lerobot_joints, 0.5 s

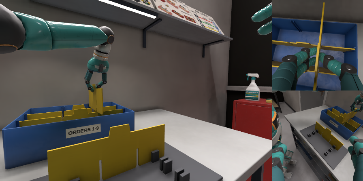R joints 57 59 -5 117 119 -82 51, 377 -111 318, -3 85 -52, 97 16 20, 126, tips 0 -75 146, 12 74 147, -12 74 147. L joints 92 49 -51 50 48 -98 155, 674 405 209, 24 43 -87, 80 -60 -8, 0, tips 0 8 145, 12 -6 147, -12 -6 146. Torso joints 469. Base. Camera 194 30 236, 94 32 -7, 33 -95 0
{"right_j1.pos": 56.6, "right_j2.pos": 58.8, "right_j3.pos": -4.8, "right_j4.pos": 116.9, "right_j5.pos": 119.2, "right_j6.pos": -81.7, "right_j7.pos": 51.4, "right_grip.pos": 100, "right_thumb_x.pos": 0.0, "right_thumb_y.pos": -74.9, "right_thumb_z.pos": 145.6, "right_index_x.pos": 11.5, "right_index_y.pos": 73.6, "right_index_z.pos": 146.7, "right_middle_x.pos": -11.5, "right_middle_y.pos": 73.6, "right_middle_z.pos": 146.7, "left_j1.pos": 91.7, "left_j2.pos": 48.7, "left_j3.pos": -50.7, "left_j4.pos": 50.3, "left_j5.pos": 47.7, "left_j6.pos": -98.2, "left_j7.pos": 154.9, "left_grip.pos": 0, "left_thumb_x.pos": 0.0, "left_thumb_y.pos": 8.3, "left_thumb_z.pos": 144.7, "left_index_x.pos": 11.5, "left_index_y.pos": -5.8, "left_index_z.pos": 146.8, "left_middle_x.pos": -11.5, "left_middle_y.pos": -6.4, "left_middle_z.pos": 145.9, "t1.pos": 469.4, "forward.pos": 0.0, "left.pos": 0.0, "turn_left.pos": 0.0}

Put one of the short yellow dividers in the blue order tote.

{"right_j1.pos": 56.6, "right_j2.pos": 58.8, "right_j3.pos": -4.9, "right_j4.pos": 116.9, "right_j5.pos": 119.2, "right_j6.pos": -81.7, "right_j7.pos": 51.4, "right_grip.pos": 100, "right_thumb_x.pos": 0.0, "right_thumb_y.pos": -74.9, "right_thumb_z.pos": 145.6, "right_index_x.pos": 11.5, "right_index_y.pos": 73.6, "right_index_z.pos": 146.8, "right_middle_x.pos": -11.5, "right_middle_y.pos": 73.6, "right_middle_z.pos": 146.8, "left_j1.pos": 89.7, "left_j2.pos": 49.4, "left_j3.pos": -50.9, "left_j4.pos": 54.2, "left_j5.pos": 46.7, "left_j6.pos": -98.4, "left_j7.pos": 157.4, "left_grip.pos": 0, "left_thumb_x.pos": 0.0, "left_thumb_y.pos": -18.7, "left_thumb_z.pos": 128.7, "left_index_x.pos": 11.5, "left_index_y.pos": 22.3, "left_index_z.pos": 129.7, "left_middle_x.pos": -11.5, "left_middle_y.pos": 15.5, "left_middle_z.pos": 134.2, "t1.pos": 469.4, "forward.pos": 0.0, "left.pos": -0.2, "turn_left.pos": 0.0}
